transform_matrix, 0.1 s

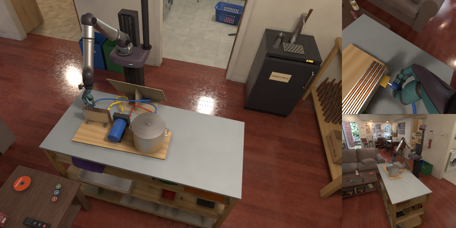R 551 -81 93, 22 53 -82, 10 -84 -53, 15, tips 16 32 124, 24 62 125, 7 61 125, -10 43 56, -22 42 51. Base. Camera 1560 707 1325, -65 -12 -75, -23 97 4
matrix: 0.971 0.098 0.217 0.551 -0.034 -0.845 0.534 -0.081 0.235 -0.526 -0.817 0.093; gripper: 0.015; thumb: 0.016 0.032 0.124; index: 0.024 0.062 0.125; middle: 0.007 0.061 0.125; ring: -0.010 0.043 0.056; little: -0.022 0.042 0.051
base: 0.000 0.000 0.000

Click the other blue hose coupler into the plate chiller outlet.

matrix: 0.971 0.101 0.218 0.553 -0.032 -0.845 0.534 -0.081 0.238 -0.526 -0.817 0.093; gripper: 0.000; thumb: 0.017 0.061 0.112; index: 0.022 0.047 0.119; middle: 0.006 0.047 0.119; ring: -0.011 0.042 0.056
